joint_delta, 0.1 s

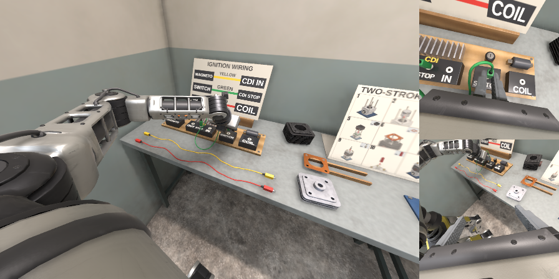R joints 9 65 44 138 -55 94 -3, 265 -235 311, 34 69 -64, 88 -48 -5, 110. L joints 75 54 -84 101 44 -65 64, 580 271 85, 65 9 -76, 13 -99 0, 12. Torso joints 383. Base. Head 35 40. Camera 110 48 446, 63 44 -64, 57 -82 0

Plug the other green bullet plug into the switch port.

L500500500500500500500488 B500500500
